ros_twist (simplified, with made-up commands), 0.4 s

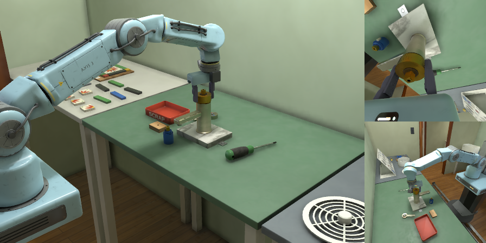R 765 35 149, 0 1 -100, 98 -22 -1, 51. Base. Camera -192 -950 680, 59 70 -42, 75 -66 -4

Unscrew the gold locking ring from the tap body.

twist: {linear: {x: -0.013, y: 0.050, z: 0.001}, angular: {x: 0.01, y: -0.01, z: 2.09}}
gripper: {position: 0.042}
cmd_vel: {linear: {x: 0.000, y: 0.000}, angular: {z: 0.000}}
